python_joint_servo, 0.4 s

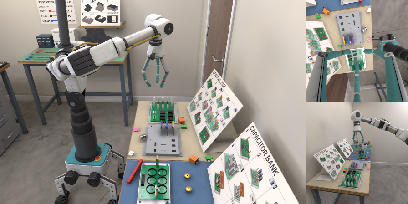R joints 126 46 -102 85 -69 102 73, 548 -216 287, 0 1 -100, -82 57 1, 52, tips 0 -32 200, 28 16 200, -28 16 200. Torso joints 287. Base. Camera 653 -1262 799, -10 86 -51, 99 11 -2
arm.servo_j([2.199, 0.809, -1.787, 1.487, -1.210, 1.775, 1.281])
arm.gripper.move(0.052)
arm.move_thumb(0.000, -0.032, 0.200)
arm.move_index(0.028, 0.016, 0.200)
arm.move_middle(-0.028, 0.016, 0.200)
torso.move(0.287)
base.move(0.000, 0.000, 0.000)

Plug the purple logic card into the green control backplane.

arm.servo_j([2.087, 0.896, -1.819, 1.551, -1.311, 1.662, 0.755])
arm.move_thumb(0.000, -0.033, 0.200)
